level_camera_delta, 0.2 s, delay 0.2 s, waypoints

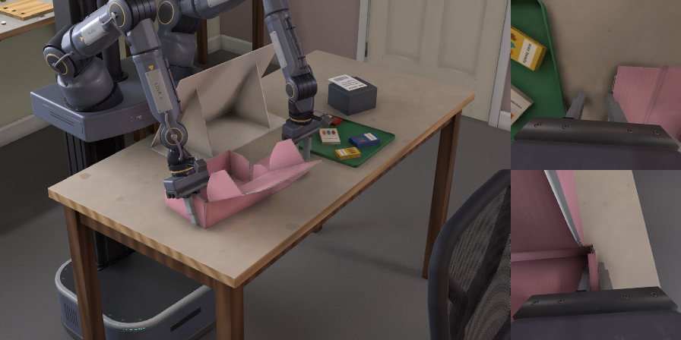R -148 1077 1640, 25 93 -27, -72 -1 -70, 9. L 128 1082 1964, 2 100 2, -71 2 -70, 39. Base. Camera 1897, 0 50 87, 100 0 0

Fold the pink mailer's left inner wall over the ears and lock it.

R501504499498500498498 L483444484478500522530 B500500500
